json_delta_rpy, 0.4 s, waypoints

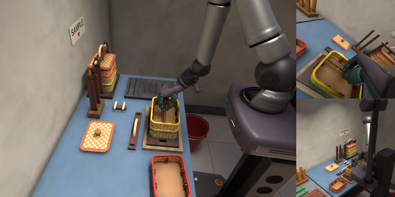R 363 -110 133, 0 4 -100, 99 12 1, 0, tips 15 41 124, 20 56 125, 3 55 123, -10 40 66, -21 39 59. Base. Camera 398 548 717, 6 -77 -63, -99 -13 6

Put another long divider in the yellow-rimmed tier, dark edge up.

{"arm": {"position": {"x": 0.0, "y": 0.0, "z": -17.8}, "rotation": {"roll": -0.1, "pitch": 0.0, "yaw": 0.0}, "thumb": {"thumb_x": 0.6, "thumb_y": 10.4, "thumb_z": -3.6}, "index": {"index_x": 0.4, "index_y": -4.9, "index_z": -1.8}, "middle": {"middle_x": 0.5, "middle_y": -4.4, "middle_z": -2.2}, "ring": {"ring_x": 0.0, "ring_y": 0.0, "ring_z": 0.1}, "little": {"little_x": 0.2, "little_y": 0.0, "little_z": 0.1}}}
